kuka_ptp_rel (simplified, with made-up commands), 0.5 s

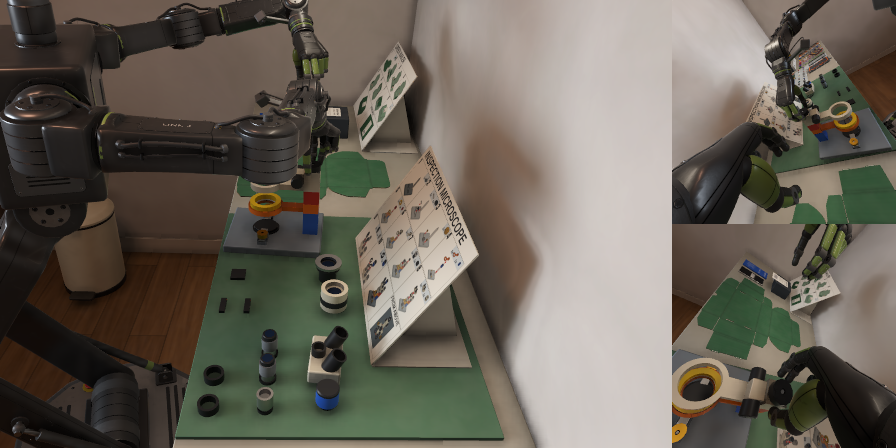R joints 89 18 -93 86 79 -51 17, 526 58 213, -1 -1 -100, 57 82 -1, 43, tips 14 17 124, 24 76 125, 6 75 125, -10 40 66, -21 39 59. L joints 87 44 -70 50 123 -92 -75, 569 292 313, 1 -18 -98, -9 98 -18, 51, tips 15 -14 124, 24 -80 125, 6 -80 125, -10 -41 66, -21 -39 59. Torso joints 438. Base. Camera 208 -1028 778, 28 79 -54, 95 -30 6

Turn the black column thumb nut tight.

R: PTP_REL {A1 -7.35, A2 -8.84, A3 14.03, A4 -24.48, A5 24.46, A6 -20.69, A7 -65.44}
R: GRIP(38.8)
R: SET_thumb({thumb_x 1.0, thumb_y 5.3, thumb_z -0.5})
R: SET_index({index_x -0.4, index_y -3.1, index_z -0.5})
R: SET_middle({middle_x 0.0, middle_y -2.4, middle_z -0.5})
L: PTP_REL {A1 -0.35, A2 0.14, A3 -0.01, A4 0.18, A5 0.03, A6 0.25, A7 -0.22}
L: GRIP(50.8)
SET_torso({t1 3.0})
